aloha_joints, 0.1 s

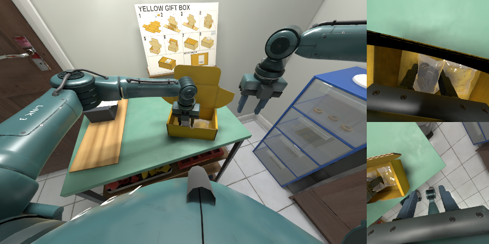R joints 118 41 -115 101 110 -81 55, 463 -192 924, 0 0 -100, -3 -100 0, 50. L joints 86 17 -99 85 81 -78 68, 502 35 780, 11 0 -99, -4 -100 -1, 45. Torso joints 288. Base. Head 6 47. Camera 108 8 1215, 68 7 -73, 10 -100 0
[1.503, 0.298, -1.719, 1.484, 1.409, -1.361, 1.179, 0.41, 2.062, 0.722, -2.006, 1.758, 1.916, -1.414, 0.961, 0.45, 0.288, 0.000, 0.000, 0.000, 0.100, 0.822]

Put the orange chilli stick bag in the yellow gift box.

[1.505, 0.302, -1.718, 1.488, 1.410, -1.363, 1.178, 0.76, 2.062, 0.722, -2.006, 1.758, 1.916, -1.414, 0.961, 0.45, 0.288, 0.000, 0.000, 0.000, 0.100, 0.822]
